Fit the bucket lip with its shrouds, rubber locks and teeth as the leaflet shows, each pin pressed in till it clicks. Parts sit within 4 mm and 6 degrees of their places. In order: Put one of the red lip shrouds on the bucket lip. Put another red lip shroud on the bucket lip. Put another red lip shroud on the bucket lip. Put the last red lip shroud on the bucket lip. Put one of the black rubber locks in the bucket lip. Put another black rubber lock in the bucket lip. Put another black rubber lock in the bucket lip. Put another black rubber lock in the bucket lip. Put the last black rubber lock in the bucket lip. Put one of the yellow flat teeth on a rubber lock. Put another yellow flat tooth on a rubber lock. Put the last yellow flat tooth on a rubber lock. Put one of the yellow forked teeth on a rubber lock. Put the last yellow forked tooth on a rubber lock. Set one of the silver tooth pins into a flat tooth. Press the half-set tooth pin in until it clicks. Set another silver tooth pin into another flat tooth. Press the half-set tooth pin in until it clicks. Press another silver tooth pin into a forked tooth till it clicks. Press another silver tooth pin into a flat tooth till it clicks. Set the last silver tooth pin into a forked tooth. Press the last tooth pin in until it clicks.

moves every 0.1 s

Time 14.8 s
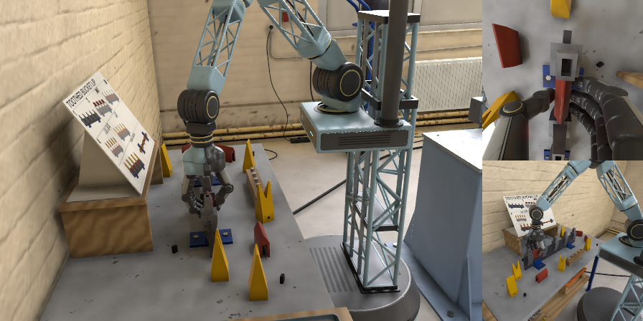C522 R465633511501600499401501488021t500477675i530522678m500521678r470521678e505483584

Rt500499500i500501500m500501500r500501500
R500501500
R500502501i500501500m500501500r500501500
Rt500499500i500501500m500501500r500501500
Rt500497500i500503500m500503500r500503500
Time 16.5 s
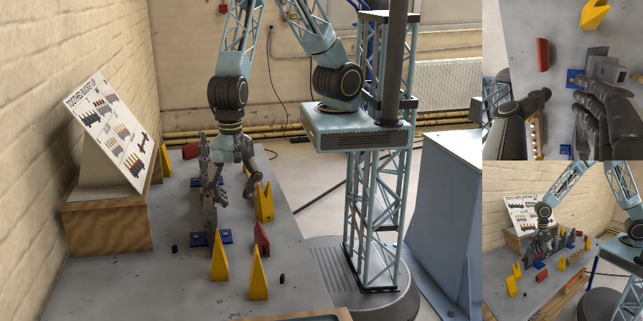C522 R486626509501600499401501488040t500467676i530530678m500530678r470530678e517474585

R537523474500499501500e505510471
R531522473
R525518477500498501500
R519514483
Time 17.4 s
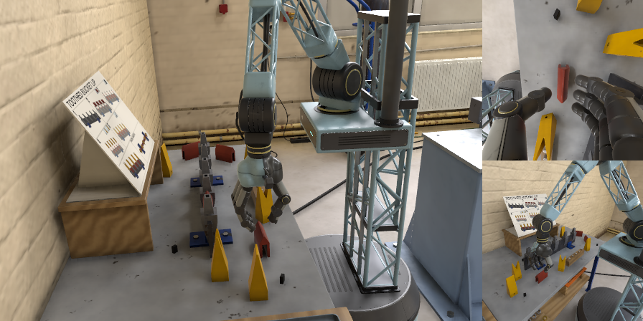C522 R501636496500600500401500486040t500467676i530530678m500530678r470530678e520480570

hold
hold
R500508500
R500517500
R500527500
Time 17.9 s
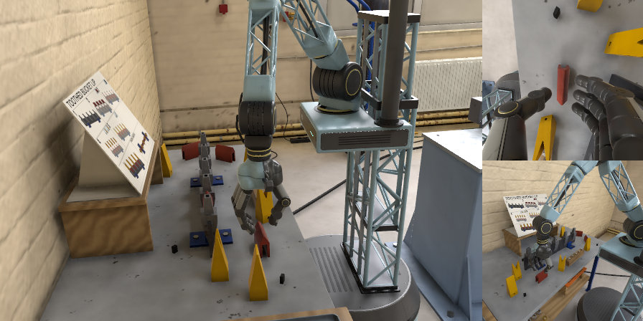C522 R500639496500600500401500486040t500467676i530530678m500530678r470530678e519482569

R499530500
R500527500
R500520500
R500510500
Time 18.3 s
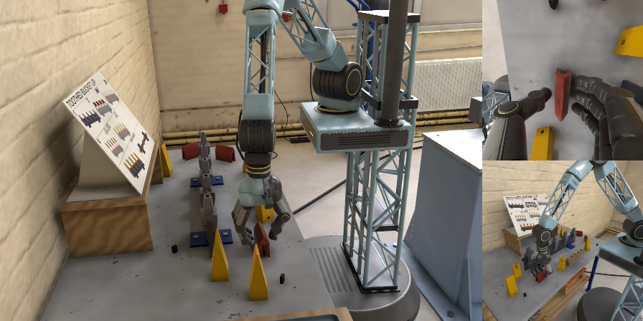C522 R500650496500600500401500486040t500467676i530530678m500530678r470530678e516487563

hold
R500501500
hold
hold
Rt500504500i500496500m500497500r500497500
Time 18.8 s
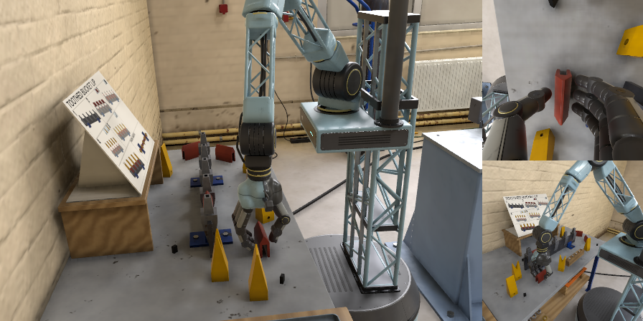C522 R500651496500600500401500486040t500467676i530530678m500530678r470530678e516488562

Rt500506500i500495500m500495500r500495500
Ri500495500m500495500
Rt500506500i500495500m500495500r500495500
Rt500506500i500495500m500495500r500495500
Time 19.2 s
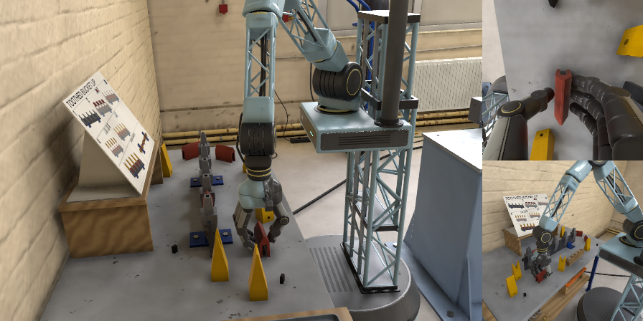C522 R500651496500600500401500486029t500473676i530525678m500525678r470525678e516488562

Rt500506500i500495500m500495500r500495500
Rt500501500i500495500m500495500r500495500
Rt500506498i500498499m500498499r500498499
Rt500516493i500493497m500493497r500493497
Rt500526488i500488495m500488495r500489495
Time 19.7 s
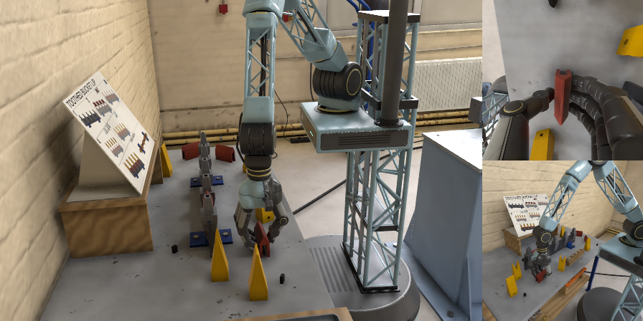C522 R500651496500600500401500486023t500476676i530522678m500522678r470522678e516488562

R500495501t500528487i500486495m500486495r500487495
R499488502
R497478505
R495470510
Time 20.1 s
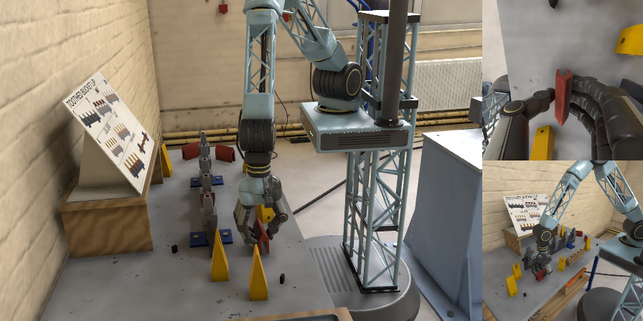C522 R500648497500600500401500486021t500477675i530521678m500521678r470521677e517486564

R491462518500501500500
R487461528
R483461535500501500500e505475542
R482463540500501500500
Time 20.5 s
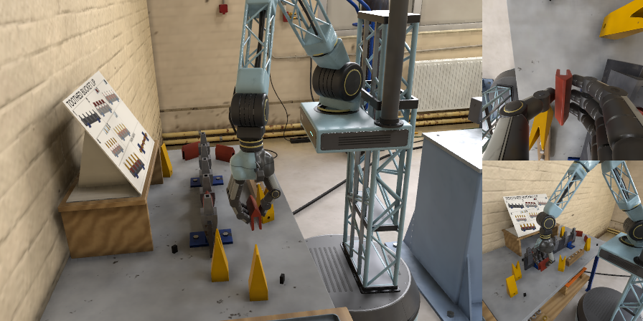C522 R495633507499600500401499487021t500477675i530521678m500521678r470521677e520476578

R480464541500502499500
R480464541
R477466540500502500500
R474468540
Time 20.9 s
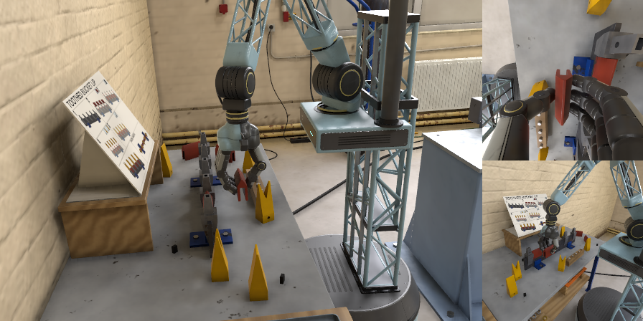C522 R487620523499600499401499489021t500477675i530521678m500521678r470521677e524467594

R470470538501501500500
R464472536
R461477532
R457484530
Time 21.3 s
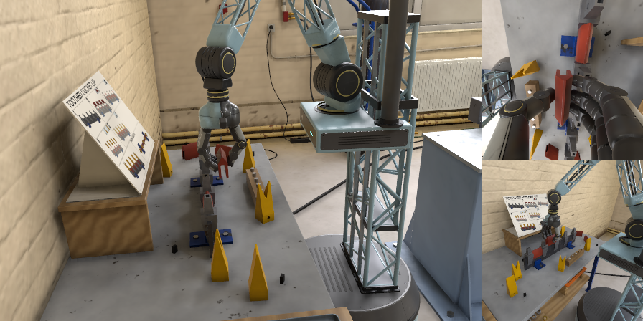C522 R473609537499600500400499490021t500477675i530521678m500521678r470521677e527463605

R463498523
R475516514
R489526506
R496525502
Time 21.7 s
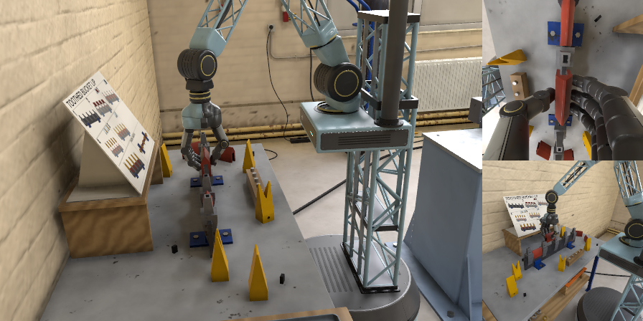C522 R462614544500600500400500490021t500477675i530521678m500521678r470521677e520466607

R500515501
R501506500
hold
hold
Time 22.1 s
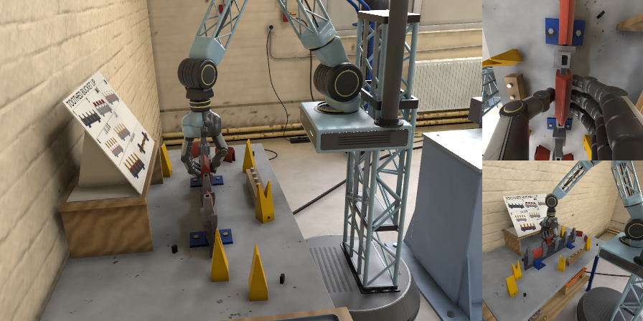C522 R462618544500600500400500490021t500477675i530521678m500521678r470521677e517468605

hold
R501499501500501502500
R501501501499501504500
R502503501
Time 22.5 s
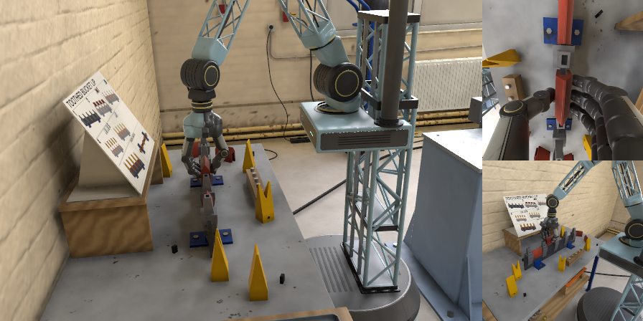C522 R462619544497600500400497491021t500477675i530521678m500521678r470521677e518468605

R501503500
R500505500
R500507500
R500509501t500526489i500485495m500486495r500486496
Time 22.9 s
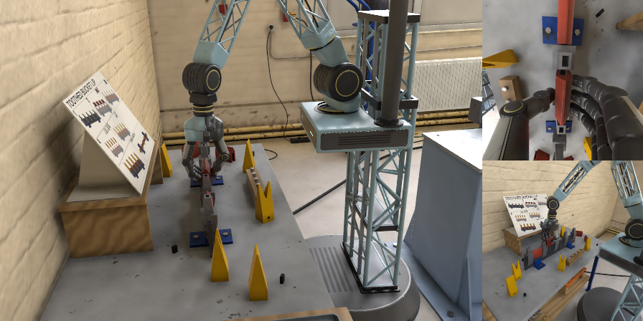C522 R462622544496600499400496491021t500477675i530521678m500521678r470521677e517468604

R500510501
R500511501
R501511500
R501512500e491507496
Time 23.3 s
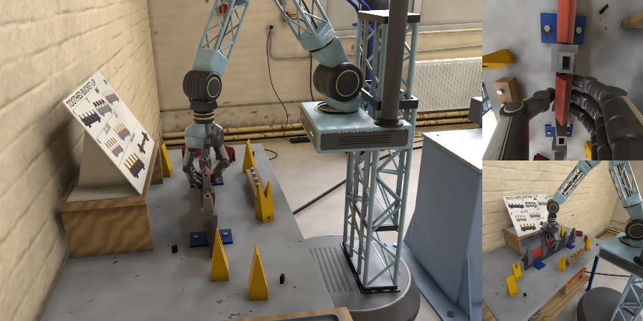C522 R462628544496600499400496491021t500477675i530521678m500521678r470521678e514470602

R501512500e491507497
R500510501
R500508500
R500505500
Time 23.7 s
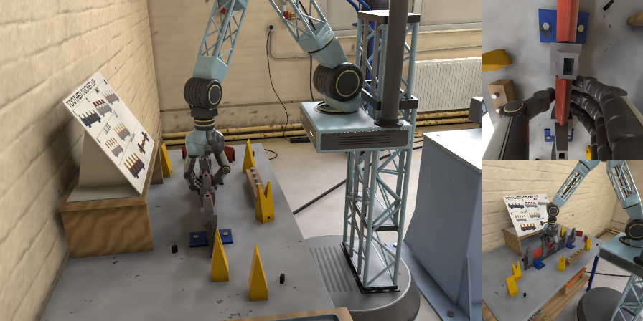C522 R462632544496600499400496491021t500477675i530521678m500521678r470521678e511473600

R500503500
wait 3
R500500500t500513496i500492498m500493498r500493498
R500501500t500501500i500499500m500499500r500499500
R500501500t500499500i500501500m500501500r500501500
R500502500
